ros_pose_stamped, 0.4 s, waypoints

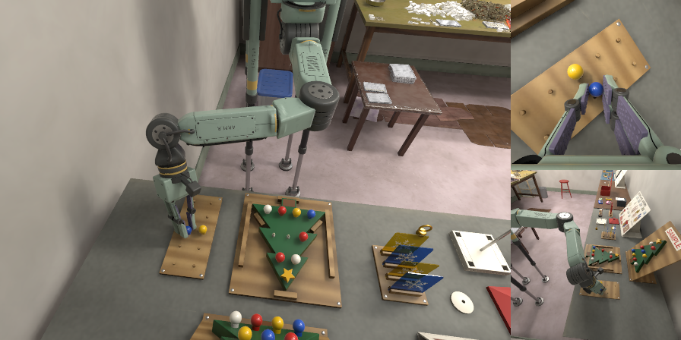R 779 -343 795, 42 9 -90, 64 -73 23, 20. Camera 1128 -213 1392, -66 7 -74, 6 100 4
pose: {position: {x: 0.7786, y: -0.3429, z: 0.7947}, orientation: {x: 0.904, y: 0.365, z: 0.218, w: 0.037}}
gripper: {position: 0.0203}

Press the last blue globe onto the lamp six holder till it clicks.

pose: {position: {x: 0.7800, y: -0.3341, z: 0.8201}, orientation: {x: 0.904, y: 0.365, z: 0.219, w: 0.037}}
gripper: {position: 0.0004}
